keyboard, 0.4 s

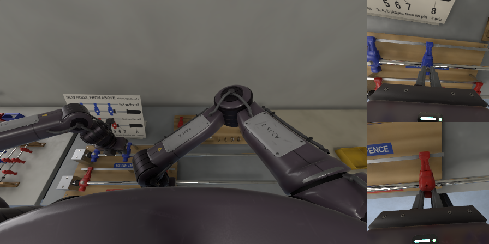R -84 628 66, 0 100 -2, 100 0 0, 19. L -293 586 220, 5 100 4, 100 -5 0, 10. Base. Head 0 56. Camera 712, 0 83 56, 100 0 0

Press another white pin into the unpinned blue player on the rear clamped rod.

R> x8 L> f3 x10
